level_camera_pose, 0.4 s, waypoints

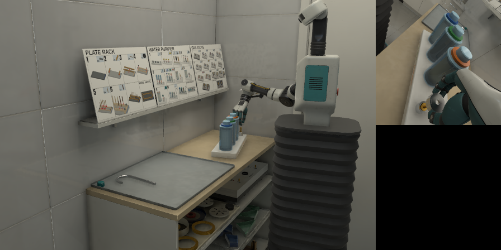R 341 528 2246, 0 100 2, -62 1 -78, 31, tips 15 23 124, 24 68 126, 6 69 126, -10 43 56, -22 42 51. Base. Camera 654, 0 24 97, 100 0 0
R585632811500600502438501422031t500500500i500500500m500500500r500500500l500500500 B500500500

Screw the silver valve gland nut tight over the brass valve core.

R585635812500600502438501422016t502517495i499491497m501491497 B500500499
